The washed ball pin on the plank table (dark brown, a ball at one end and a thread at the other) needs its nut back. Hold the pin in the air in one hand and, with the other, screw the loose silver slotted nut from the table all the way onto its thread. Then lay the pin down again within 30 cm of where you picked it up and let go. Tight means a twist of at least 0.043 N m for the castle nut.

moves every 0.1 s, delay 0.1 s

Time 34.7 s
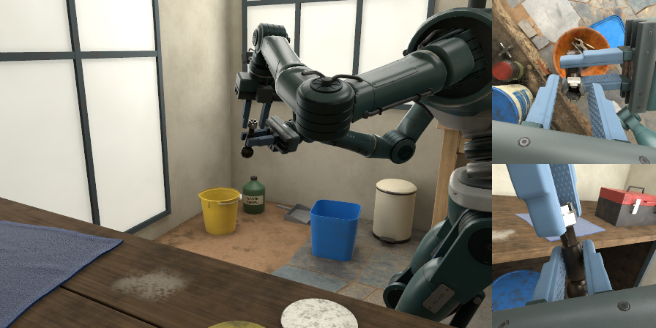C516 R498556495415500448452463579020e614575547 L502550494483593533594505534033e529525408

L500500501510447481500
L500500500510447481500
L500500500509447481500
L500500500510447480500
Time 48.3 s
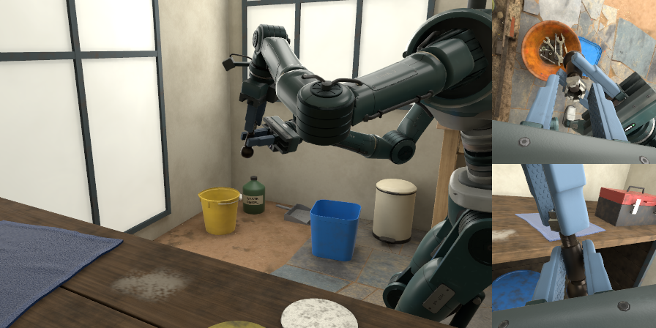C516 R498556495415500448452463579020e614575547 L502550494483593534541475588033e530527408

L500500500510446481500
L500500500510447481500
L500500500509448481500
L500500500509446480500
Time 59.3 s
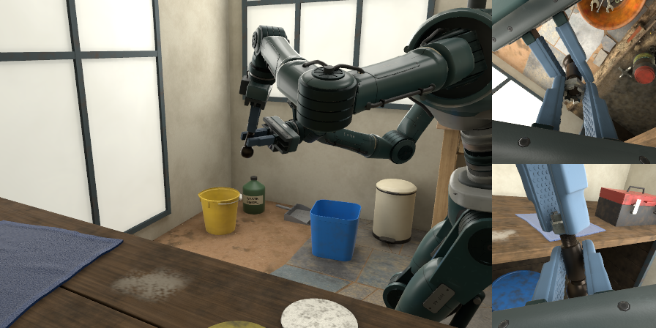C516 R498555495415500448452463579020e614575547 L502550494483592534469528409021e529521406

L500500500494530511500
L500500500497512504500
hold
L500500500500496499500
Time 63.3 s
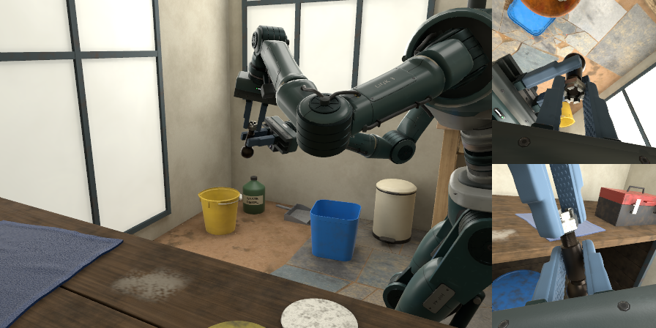C516 R498556495415500448452463579020e614575547 L502551494483593534402479508021e530532410

L501500500493539514500
L500500500491549518500
L500500500491552519500
L501500500491553519500
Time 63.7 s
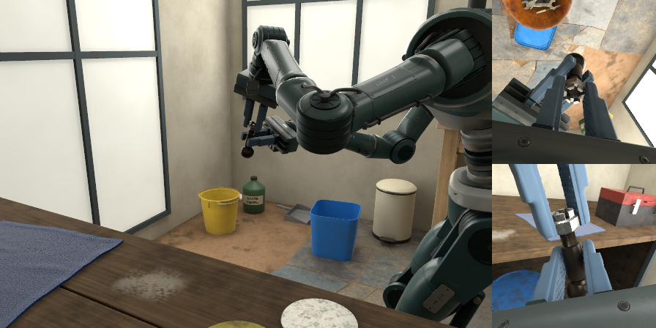C516 R498556495415500448452463579020e614575547 L502551494483593534421467552021e530530410

L501500500491553519500
L501500500490554519500
L501500500490553519500
L501500500490554519500
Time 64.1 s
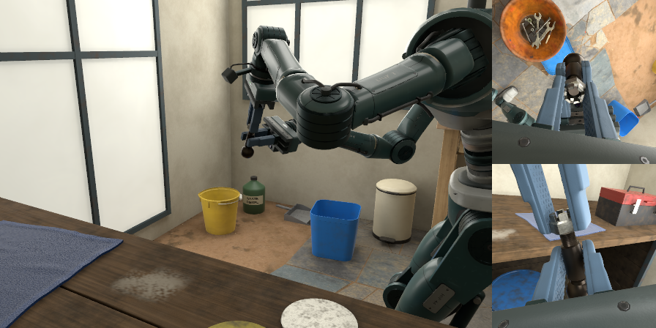C516 R498556495415500448452463579020e614575547 L502551494483593534491464593021e530528409

L501500499491554519500
L501500499491553519500
L501500499490553519500
L501500500490554519500
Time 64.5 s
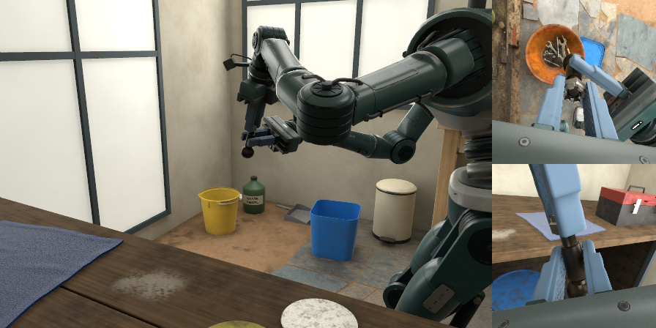C516 R498556495415500448451463579020e614575547 L502551494483592534567485573021e530526407

R499499501500501500500 L501501500490554519500
L501501499490554519500
L501500499490553519500
L501500499490553519500
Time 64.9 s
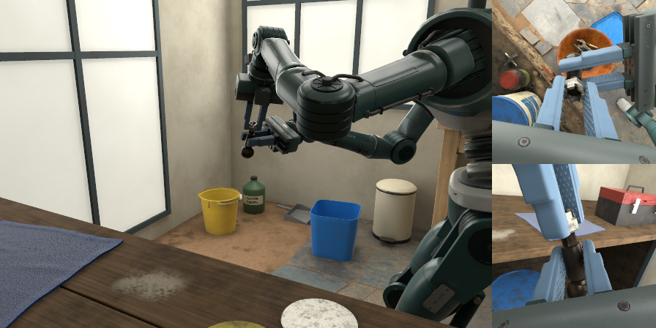C516 R498556495414500448452463579020e614575546 L502551494483592534599516504021e530525407

L501500499490552519500
L501501499490552519500
L500501499489553519500
L500500499489553519500
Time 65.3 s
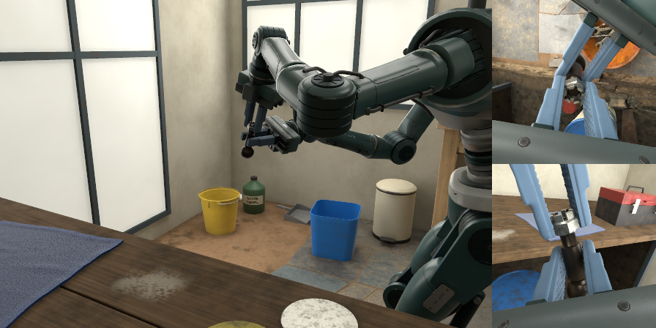C516 R498556495414500448452463579020e614575546 L502551494483592535565537434021e530523406

L500500499489554520500e499493499
L501501499490553519500
L501501500490552519500
L500500500490551519500
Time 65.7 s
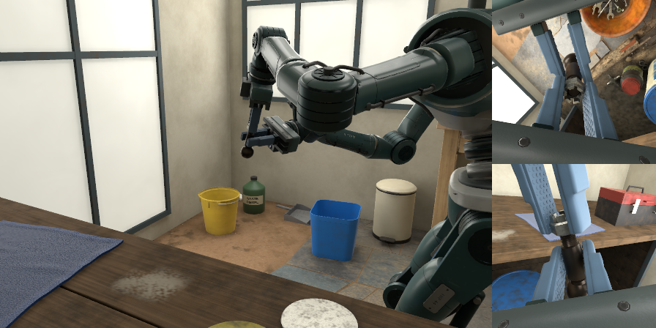C516 R498556495414500448452463579020e614575546 L502551494483592534489533406021e529521406

L500500499491548518512
L500500499494531511500
hold
hold
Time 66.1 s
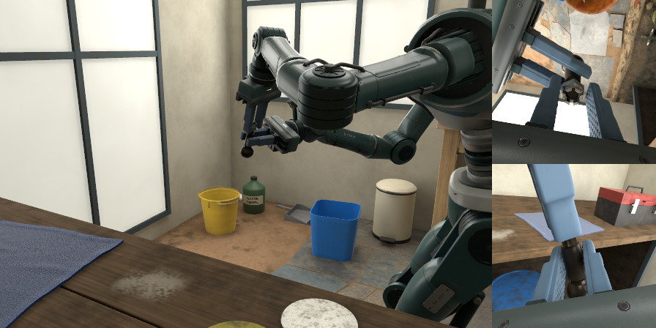C516 R498555495414500448452463579020e614575546 L502551494483592534430513430032e530521405

L500500501500496499500
L500500500503480493500
L500500500507461486500
L500500500509451482500
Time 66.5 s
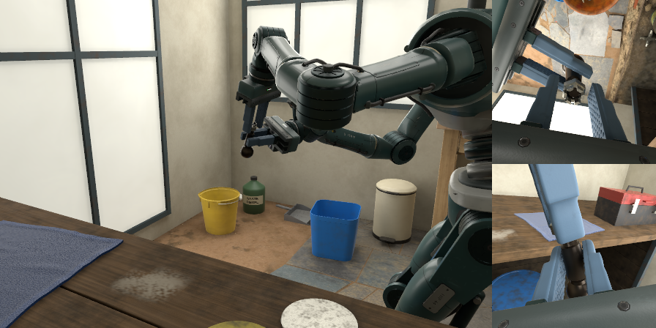C516 R498555495414500448452463579020e614575546 L502551494483593533438516424033e529521406

L501500500510448481500
L500500500510447481500
L500500500509447480500
L500500500509447480500
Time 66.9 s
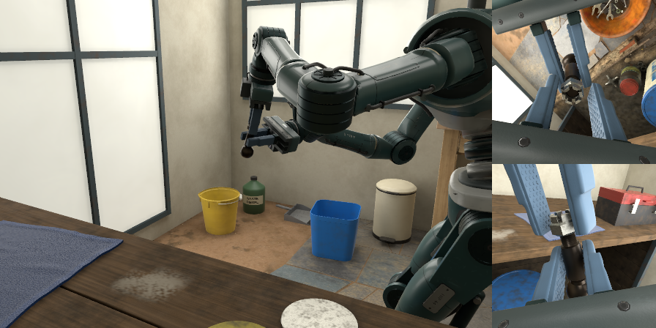C516 R498555495414500448452463579020e614575546 L502551494483593534511536407033e529522406

L500500500510447481500
L500500500510447481500
L500499500509447480500
L500500500509447480500
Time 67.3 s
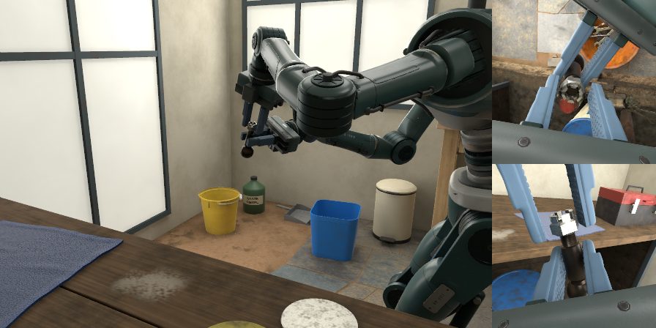C516 R498555495414500448452463579020e614575546 L502551494483593534580533450033e529524406

L500500500509446481500
L500500500509447481500
L500500500510447481500
L500500500510447481500e501501499
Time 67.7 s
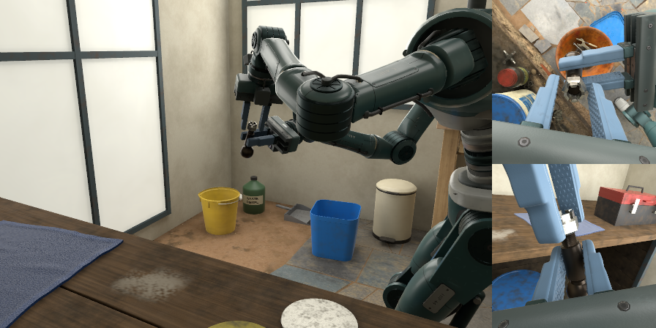C516 R498555495414500448452463579020e614575546 L502551494484593534596508525033e529525407

L501499500509447481500
L500499500509447480500
L500500501510447480500
L500500501510447481500
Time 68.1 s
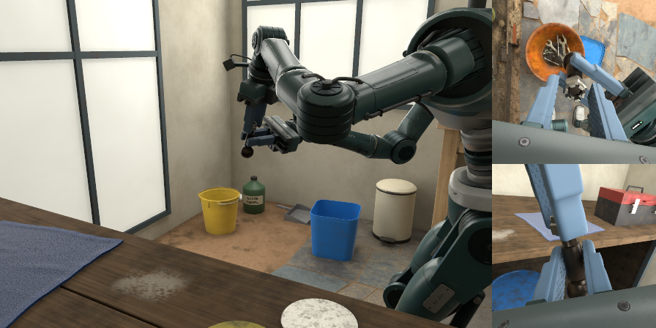C516 R498555495414500448452463579020e614575546 L502551494484593534549478584033e530526408

L500500500509447481500
L500500500509447480500
L500500500509447480500
L500500500509447480500
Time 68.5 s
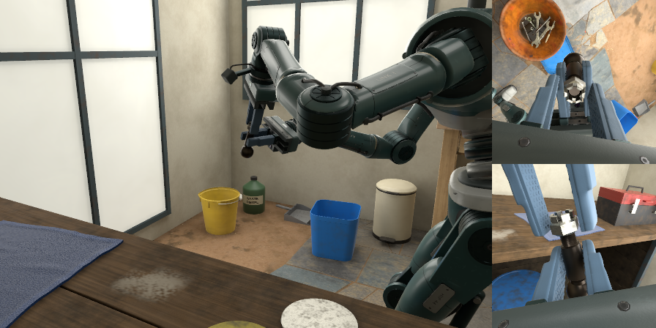C516 R498555495414500448452463579020e614575546 L502551494483592534470462588033e530529409

L500500500509447481500
L500500500509448481500
L500500500509453483500
L500500500505470489500
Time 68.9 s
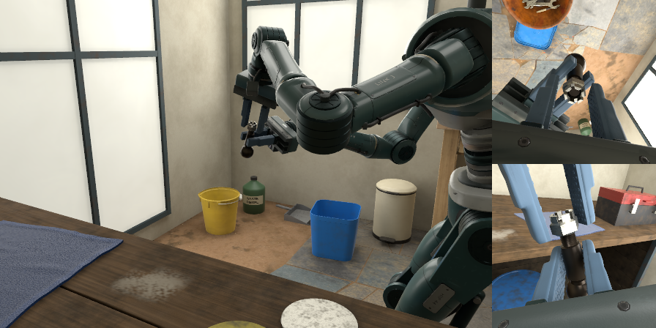C516 R498555495414500448452463579020e614575546 L502551494483593534411471534033e530531410

L501500500502489496500
hold
L500500499500500500500
L500500500500500500467
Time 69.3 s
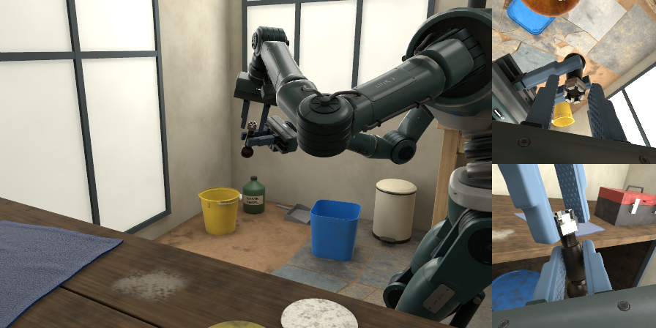C516 R498555495414500448452463579020e614575546 L502551494483592534402479508033e530532410

L500500500
hold
hold
L500500500499504501500
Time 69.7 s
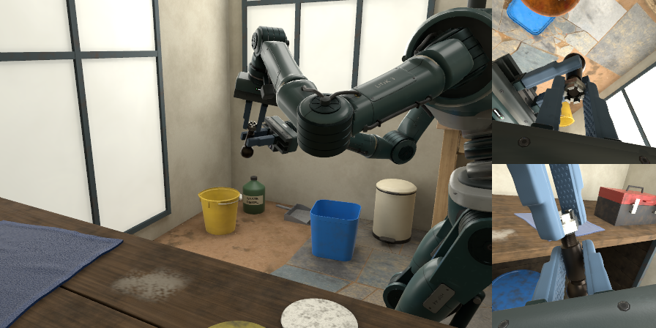C516 R498555495414500448452463579020e614575546 L502551494483592534402479508021e530532410

L500500500496520507500
L500500500493539514500
L501500500491549518500
L501500500491552519500
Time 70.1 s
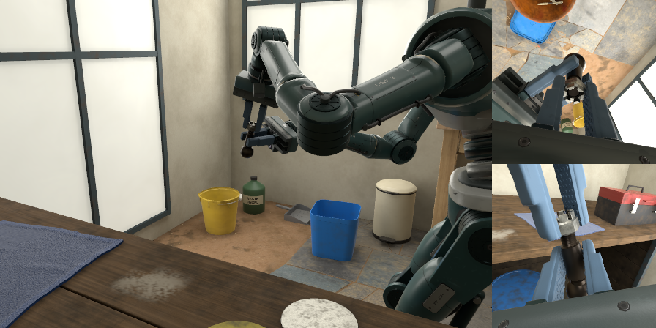C516 R498556495414500448452463579020e614575546 L502551494483593534411471536021e530531410

L501500500491553519500
L501500500491553519500
L501500500491553520500
L501500500491553519500
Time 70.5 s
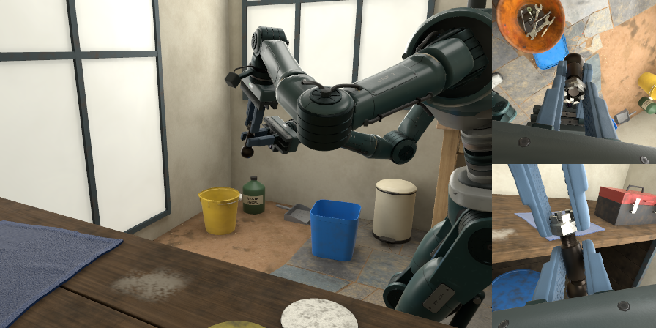C516 R498556495414500448452463579020e614575546 L502551494483592534471462588021e530529409

L501500500490554519500
L501500500490553519500
L501500499490554519500
L501501499491554519500
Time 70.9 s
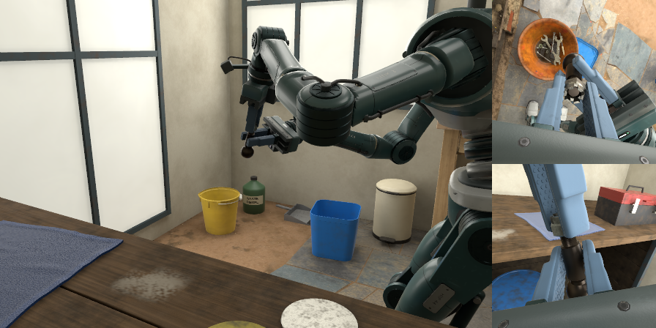C516 R498556495414500448452463579020e614575546 L502551494483593534550478584021e530527408

L501501499491553519500
L501500500490553519500
L501500500490554519500
L500501500490553519500
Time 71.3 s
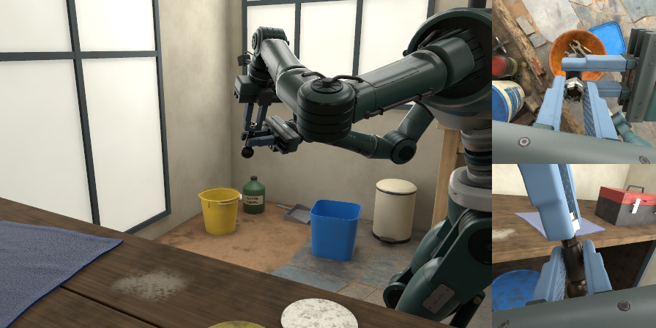C516 R498556495414500448452463579020e614575546 L502551494483592534597509524021e530525407

L501501499490553519500
L501500499490553519500
L501500499490553519500
L500500499490553519500
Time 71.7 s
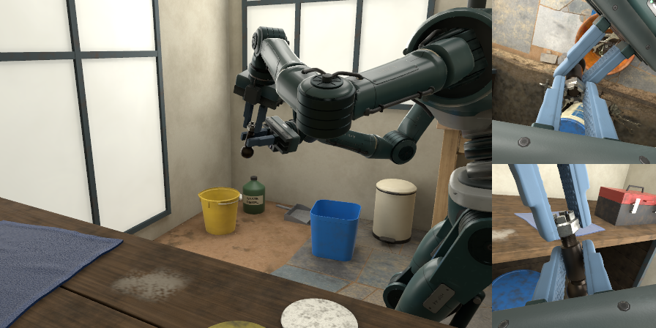C516 R498556495414500448452463579020e614575546 L502551494483592534579534448021e529524407

L500501499490554519500
L500501499490553519500
L500500499490553519500e499492499
L501500500490553519500
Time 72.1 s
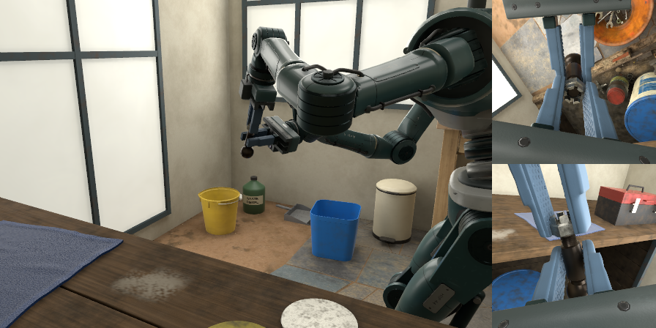C516 R498556495414500448452463579020e614575546 L502551494483592534510536407021e530523406

L501500500490552519500
L501501500491547517512
L500500499494530511500
hold
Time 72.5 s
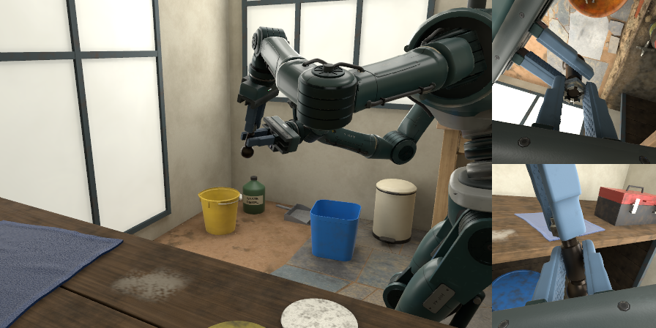C516 R498555495414500448452463580020e614575546 L502551494483593534437517424024e529521405

hold
L500500501501497499500
L500500501504480492500
L500500500507461485500
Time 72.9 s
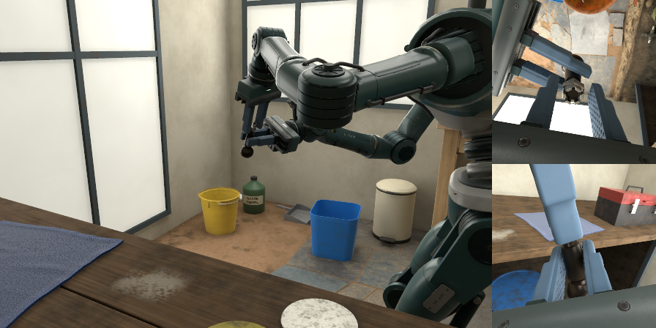C516 R498555495414500448452463579020e614575546 L502551494483593534430513430033e529520405

L500500500508451482500
L500500500509447481500
L501500500509447481500
L501500500509447480500
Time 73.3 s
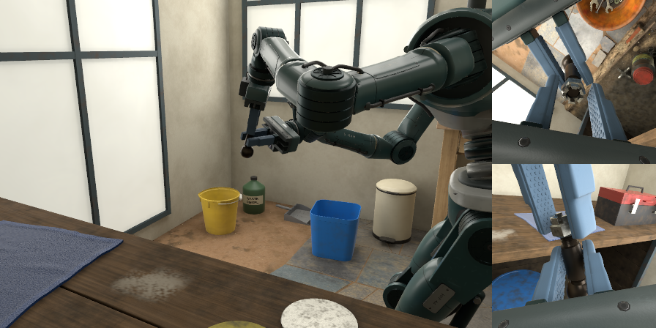C516 R498555495414500448452463579020e614575546 L502551494483593534490533406033e529522406

L500500500509447480500
L500500500510447481500
L500500500510447481500
L500500500509446480500
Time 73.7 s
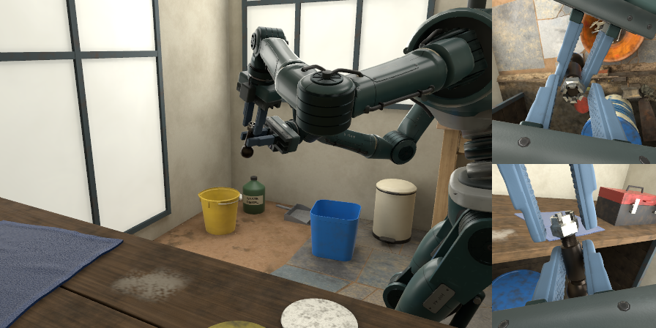C516 R498555495414500448452463579020e614575546 L502551494484593534566536434033e529523406

L500500500509447480500
L500500500509447481500
L501500500509447481500
L500499500509446481500
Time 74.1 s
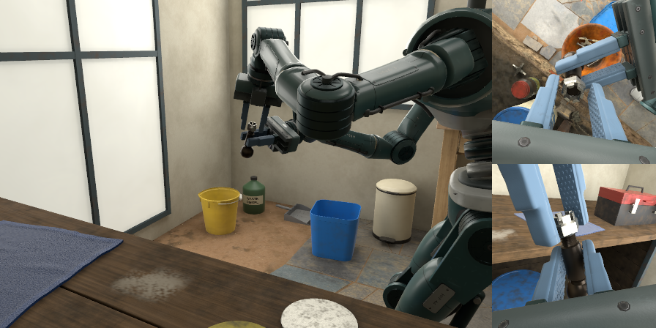C516 R498555495414500448452463579020e614575546 L502551494484593534599515505033e529525407

L500500500510447480500
L500500500510447480500
L500500500509447481500
L501500500509447480500
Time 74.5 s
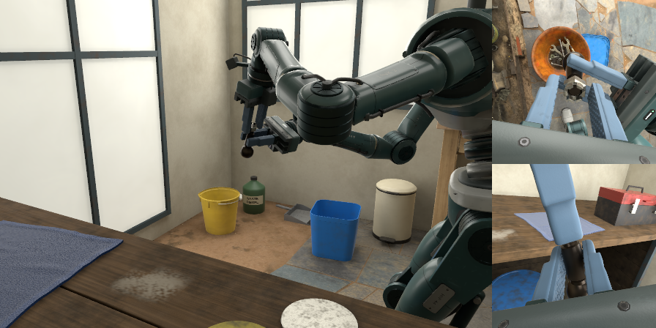C516 R498555495414500448452463579020e614575546 L502551494484592535566484573033e530527407

L500500500509447481500
L500500500509447481500
L500500500509446480500
L500500500509447480500
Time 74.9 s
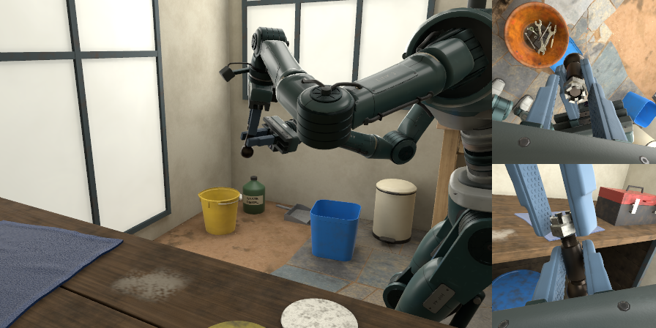C516 R498555495414500448452463579020e614575546 L502551494483592534490464593033e530529408

L500499500509448481500e500502501
L500499500509447481500
L500500500509448481500
L500501500509453482500
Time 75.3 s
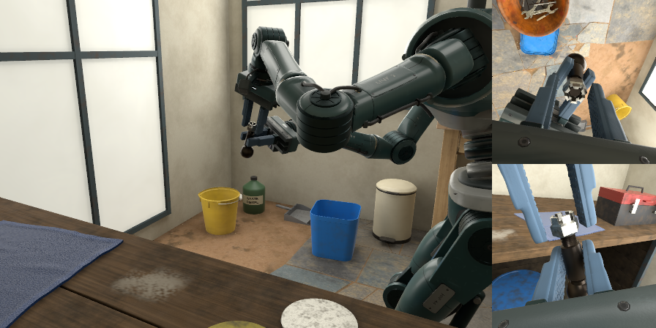C516 R498555495414500448452463579020e614575546 L502551494483593534421467551033e530530409

L500500500506470489500
L500500500502488496500
L501500500
hold
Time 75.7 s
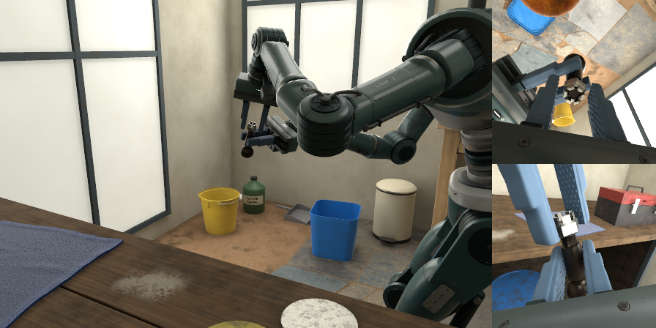C516 R498555495414500448452463579020e614575546 L502551494483592534402479507033e530532410

L500500500500501500467
hold
hold
hold
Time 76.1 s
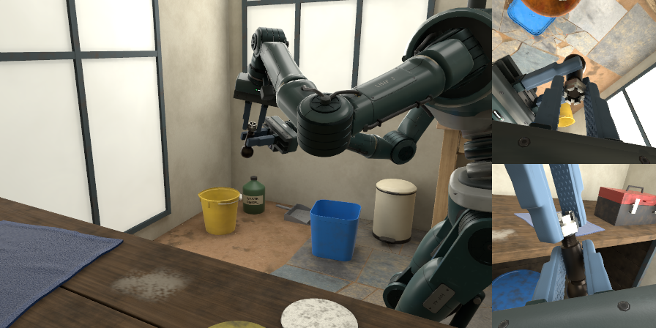C516 R498555495414500448452463579020e614575546 L502551494483592534402480508021e530532410

hold
hold
L501500500499503501500
L501500500496520507500
L501500500493539514500
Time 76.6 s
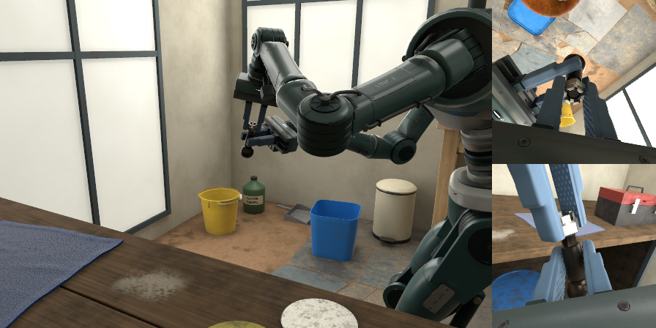C516 R498555495414500448452463579020e614575546 L502551494483593534403479509021e530532410

L501500500491549518500
L501500500491552519500
L501500500491553519500
L501500499491554519500
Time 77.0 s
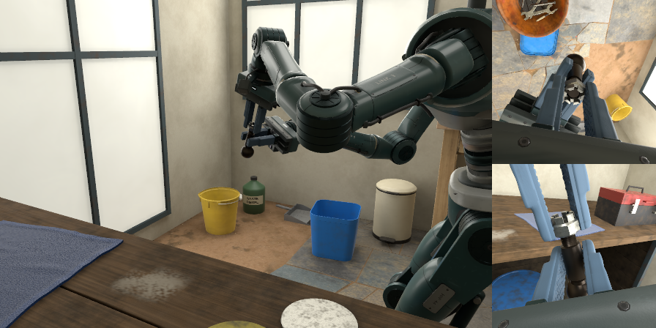C516 R498556495414500448452463579020e614575546 L502551494483592534435464567021e530530409

L501500500490553519500
L501500500490554519500
L501500500491554519500
L501500499491553519500
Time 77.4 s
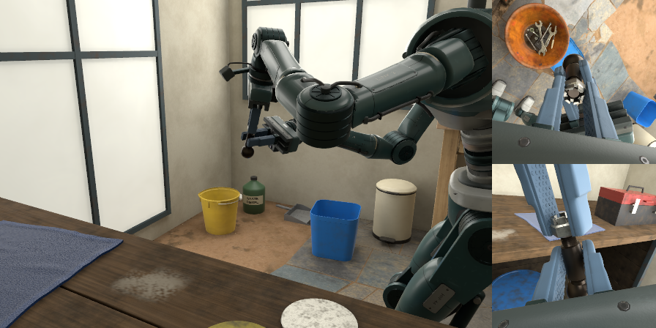C516 R498556495414500448452463579020e614575546 L502551494483593534512468594021e530528408

L501500499490553519500
L501500499490553519500
L501500499490553519500
L501500499490554519500
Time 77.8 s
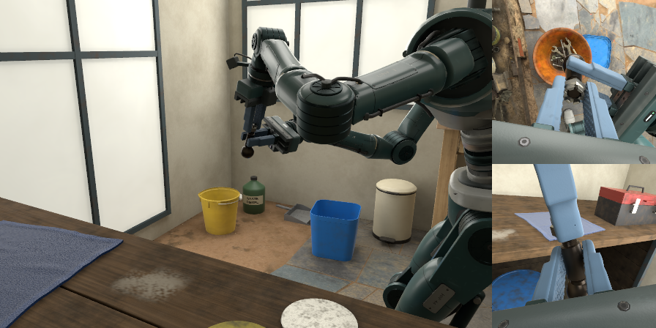C516 R498556494414500448452463579020e614575546 L502551494483592534580493559021e530526407

L501500499490554519500
L501501499490553519500
L501500499490553519500
L500500499490553519500
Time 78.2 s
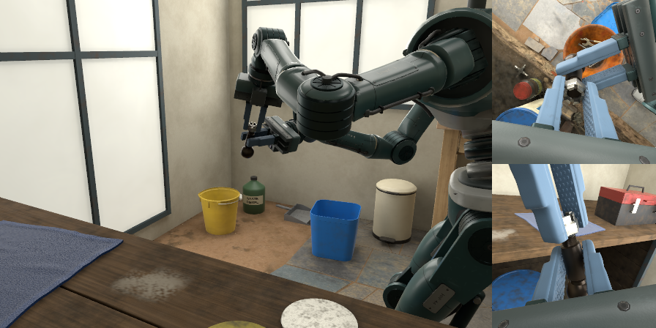C516 R498556494414500448452463579020e614575546 L502551494483592534596523485021e529525407

L500500499490553519500
L500500498490553519500
L500500499490553519500
L500500499490553519500
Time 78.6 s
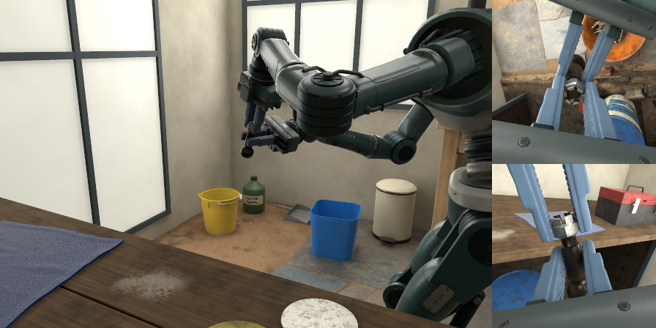C516 R498555494414500448452463579020e614575546 L502551494483592535549538421021e530523406

L500500499490553519500
L500500499490553520500e500493497
L500500499490552519500
L501500499491547517512
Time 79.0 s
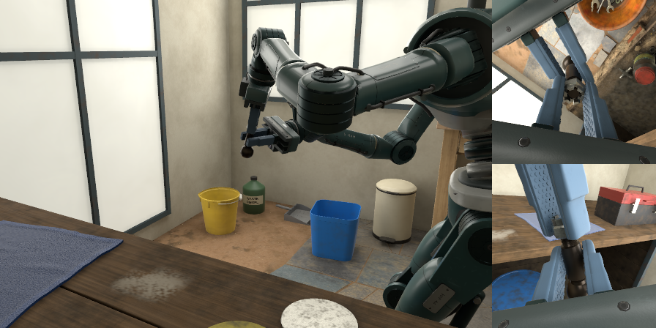C516 R498555495414500448452463579020e614575546 L502552494483592534469528409021e529521406

L500500499494530511500
L500499500
L500500501499502501500
L500500501500497499500
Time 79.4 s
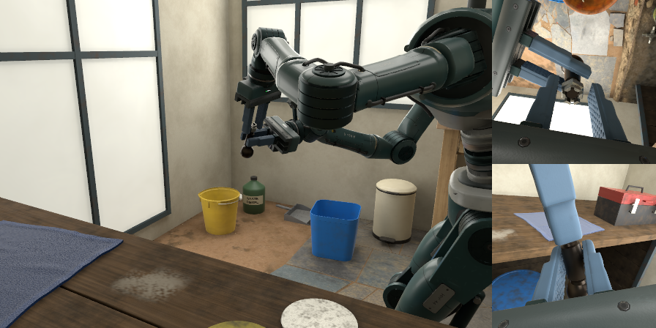C516 R498556495414500448452463579020e614575546 L502551494484593534429513431033e529520405

L500500500504480493500
L500499500507461486500
L501500500509450482500
L500500500509447480500
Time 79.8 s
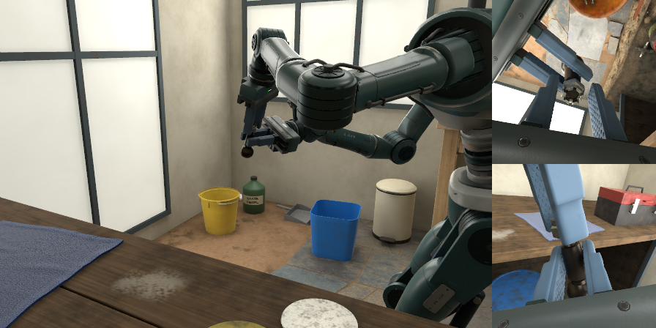C516 R498555495414500448452463579020e614575546 L502551494483593534452522415033e529521406

L500500500509447480500
L500500500510447480500
L501500500510447481500
L501500500509447481500
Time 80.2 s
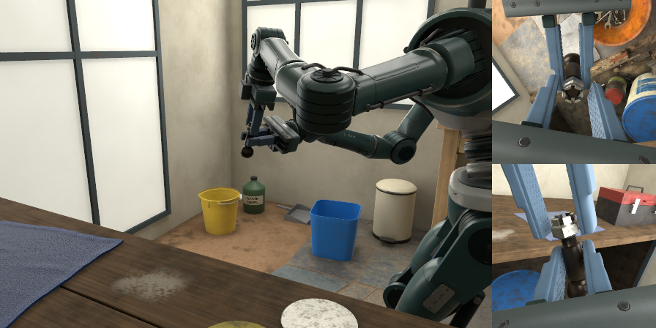C516 R498555495414500448452463579020e614575546 L502551494484593534531537413033e529522406

L500499500509447480500
L500500500509447480500
L500500500509447481500
L500500500509447481500
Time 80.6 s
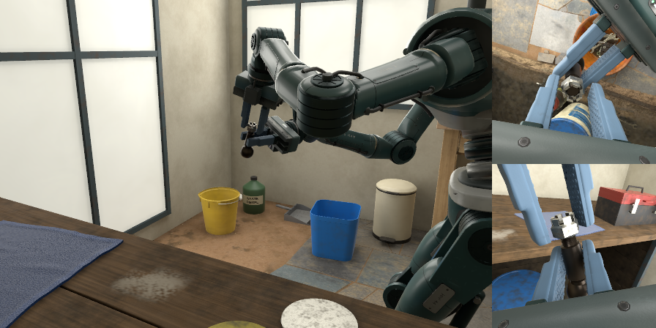C516 R498555495414500448452463579020e614575546 L502551494484593534591527468033e529524407

L500500500509447480500
L500499500509447481500
L500500500509447481500
L501500500510447480500
